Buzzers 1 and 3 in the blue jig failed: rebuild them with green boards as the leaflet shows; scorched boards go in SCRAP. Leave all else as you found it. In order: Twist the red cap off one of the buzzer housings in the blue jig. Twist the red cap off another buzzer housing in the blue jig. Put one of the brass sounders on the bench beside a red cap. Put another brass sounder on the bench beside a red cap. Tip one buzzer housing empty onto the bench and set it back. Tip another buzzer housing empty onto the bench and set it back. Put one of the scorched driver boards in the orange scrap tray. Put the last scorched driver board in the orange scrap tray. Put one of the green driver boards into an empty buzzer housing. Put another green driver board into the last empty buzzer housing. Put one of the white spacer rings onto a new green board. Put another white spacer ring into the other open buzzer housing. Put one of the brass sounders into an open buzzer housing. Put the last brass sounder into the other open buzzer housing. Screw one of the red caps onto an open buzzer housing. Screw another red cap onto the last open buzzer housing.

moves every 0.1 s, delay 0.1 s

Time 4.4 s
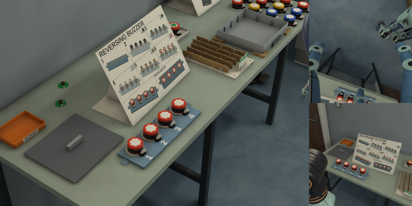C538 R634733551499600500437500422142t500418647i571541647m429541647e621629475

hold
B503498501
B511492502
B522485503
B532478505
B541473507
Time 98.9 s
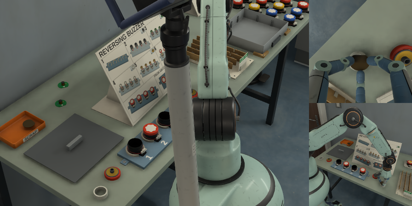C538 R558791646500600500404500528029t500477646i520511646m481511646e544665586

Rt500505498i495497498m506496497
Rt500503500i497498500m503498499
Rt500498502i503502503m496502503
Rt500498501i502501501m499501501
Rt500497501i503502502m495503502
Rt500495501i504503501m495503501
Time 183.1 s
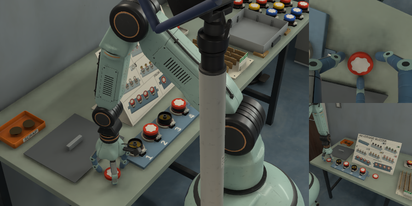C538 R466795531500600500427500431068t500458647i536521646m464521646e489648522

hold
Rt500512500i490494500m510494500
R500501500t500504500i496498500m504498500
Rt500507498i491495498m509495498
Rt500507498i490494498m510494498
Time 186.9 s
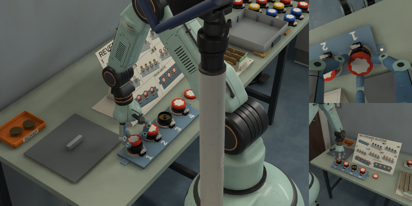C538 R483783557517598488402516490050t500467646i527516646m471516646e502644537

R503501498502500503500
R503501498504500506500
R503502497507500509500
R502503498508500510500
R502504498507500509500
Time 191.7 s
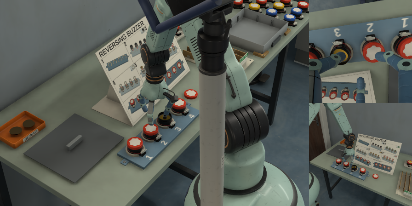C538 R502777586499600499405499469068t500458646i536521646m464521646e520638544

R534501552501486499500
R533500552501486499500
R533500552501486499500
R534500552501487499500
R533500550500488500500
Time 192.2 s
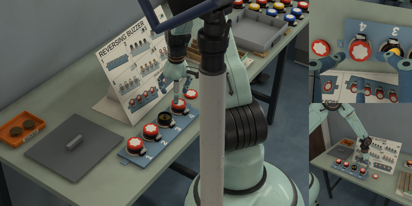C538 R522777618500600500417500444068t500458646i536521646m464521646e533649561

R528500544500490500500
R525501539501493499500
R519507531501495499500
R514513522501496500500
R508516512501497500500
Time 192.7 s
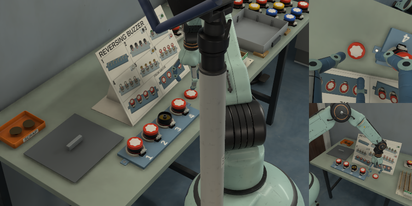C538 R534779636500600499425500433068t500458646i536521646m464521646e540659569

R503515504501498500500
R500509500
R499503500
hold
hold
R500510499
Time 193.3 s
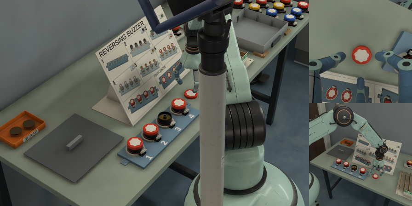C538 R535784638500600500427500431068t500458646i536521646m464521646e541664573

R500519498
R500521498
R500518499
R500515499
R500510500
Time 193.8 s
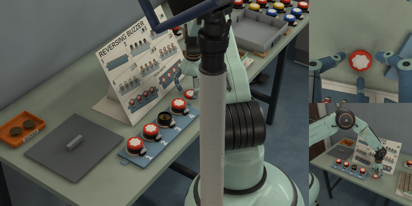C538 R535793637500600500427500431068t500458646i536521646m464521646e540669575

R500505500
R500502500
hold
Ri500500501m499500501
Rt500506500i495498501m504497501
Rt500509501i493496501m507496501
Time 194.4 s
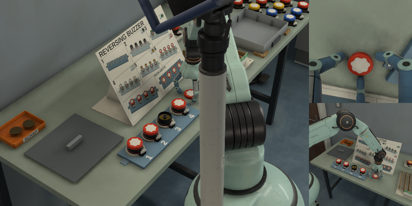C538 R535795637500600500427500431068t500458646i536521646m464521646e540670576

Rt500504499i495497499m505497499
Rt500506498i490494497m511494497
Rt500507498i490494497m511493497
Rt500506499
Ri494497499
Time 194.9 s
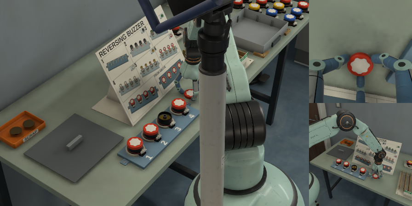C538 R535795637500600500427500431050t500467646i528516645m472516645e540670576

Rm506496499
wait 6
R500498500
R500494500
R500485500500501500500
R499476498500503500500
R495468491500506500500
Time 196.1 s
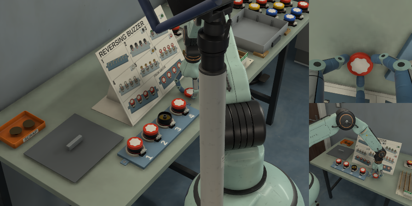C538 R535792637500600500427500432050t500467646i528516645m471516646e540668575

R490464482500510500500
R483473471499514500500
R478486463499516500500
R476495460499516500500
R476499460500517500500
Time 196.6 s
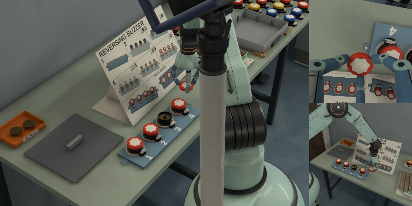C538 R528778625500600500414500449050t500467646i528516645m471516646e537652565

R477500461500517500500
R477500461499516500500
R477500462499515500500
R479501465499513500500
R482502470499510500500
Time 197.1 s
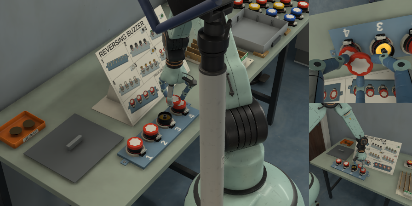C538 R516777603501600500403501478050t500467646i528516645m471516646e529643554

R486504476499507501500
R491508485500505501500
R496511494500503500500
R499508498
R500503500
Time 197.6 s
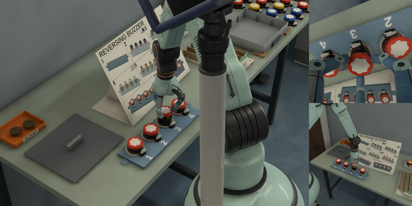C538 R509781592500600500400500491050t500467646i528516645m471516646e524642551

Ri495496499m507496498
R500500500
R499500500499500500500
R497501501497500496500
R495502502494500492500
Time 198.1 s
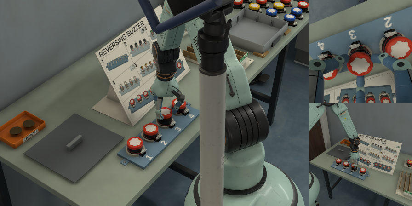C538 R509781592501600499400501491050t500467646i528515646m472516646e524643552

R495503503492501490500
R497503503492500489500
R499503501495500493500
R500503500
R502502499501500500500
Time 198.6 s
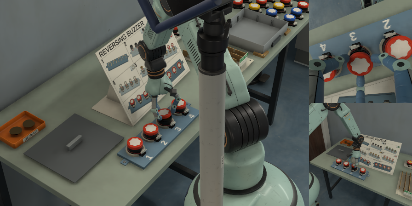C538 R508783593516598487402515490050t500467646i528515646m472516646e518649555

R503501498502500501500
R503501497504500505500
R502502497506500509500
R502503498507500511500
R502504498507500510500
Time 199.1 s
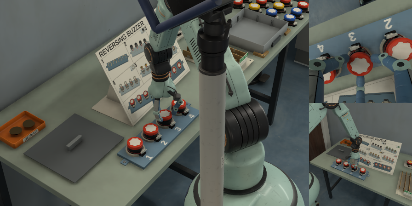C538 R509784592507600495401506491049t500466646i528515646m472516646e521647554

R501503499504500506500
hold
R500500500
hold
Rt500508498i491496497m509494497
R500501500t500518494i479489491m521487491
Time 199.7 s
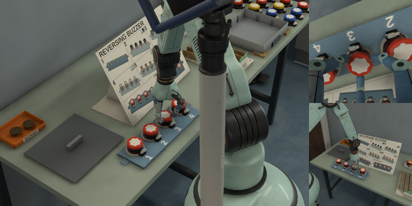C538 R509785592500600500400499491050t500466646i528515646m472516646e523645553

R500502500t500529488i467482481m533480481
R500504500t500532485i465480477m537478476
R499506500
R499508500i466480478
R500510500m536478477
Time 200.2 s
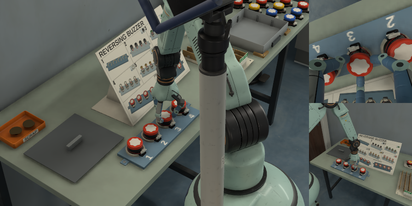C538 R509786592500600500400500491046t500468646i526514645m473516645e523645554

R500511500i465481478m536479477
R499511500
R499511500
hold
R499506500
R499502499
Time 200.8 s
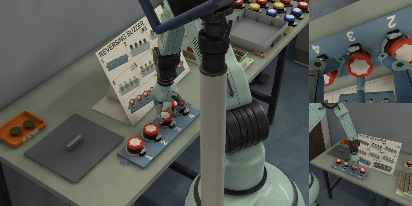C538 R509786592500600500400500491046t500468645i526515644m473516645e523646554

R499502500
R499502500
hold
hold
R500500500
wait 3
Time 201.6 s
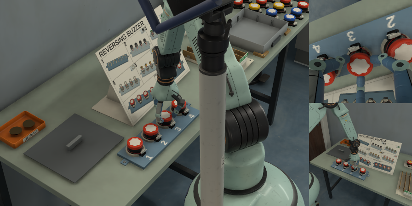C538 R509786592500600500400500491046t500468645i526515645m473516645e523645554

R500500500
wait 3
Rt500523490i473484485m529483485
R499501500t500508498i490494497m511494497
R499502500t500499500i501500500m499500500
Rt500497500i502502500m498501500
R500503499t500496500i503503500m496503500
Rt500494501i507505501m495503501
Rt500494501m495503501
Rt500497501
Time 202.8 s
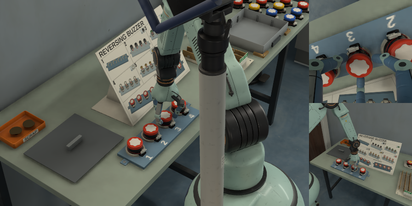C538 R509786592500600500400499491057t500462646i530518645m469519646e523646554

hold
hold
R500488499t500494500i506503500m494503500
R501477497500499500500t500488500i511506500m489506500
R503474493501496500500
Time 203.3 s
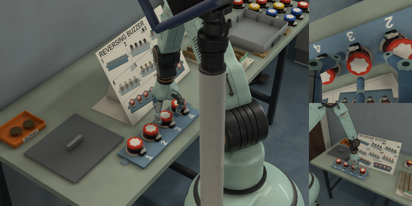C538 R509783591499600500400499491071t500456647i537521646m463522647e523644553

R505478488500493500500
R507482484500489499500
R508487483500486499500
R507488482500485500500
R507489482500487500500
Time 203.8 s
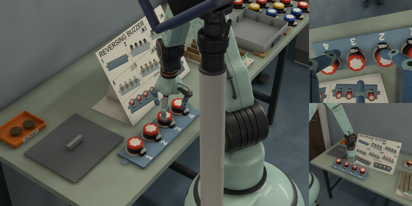C538 R512772584500600501404500472089t500448647i545526646m455526646e527635543

R506491485499490499500
R505493488499492499500
R503496494500496500500
R501499498
hold
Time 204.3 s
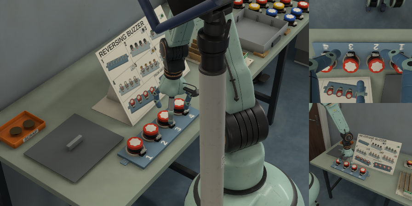C538 R515769578500600501409500459089t500448647i545526646m455526646e530630537

hold
hold
hold
hold
hold
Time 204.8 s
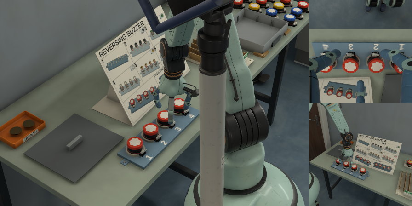C538 R515769578500600501409500459089t500448647i545526646m455526646e530630537

hold
hold
hold
hold
hold
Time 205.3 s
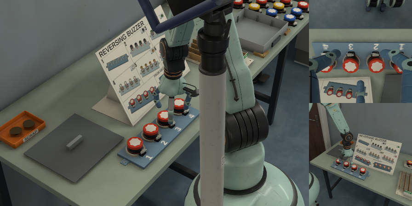C538 R515769578500600501409500459089t500448647i545526646m455526646e530630537

done
